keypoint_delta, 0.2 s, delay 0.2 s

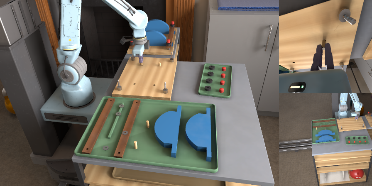R -30 602 1139, 1 100 0, 20 0 98, 8. Base. Camera 654, -4 58 82, 100 6 0

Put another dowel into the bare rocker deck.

R501506500502500508499500492 B500500500
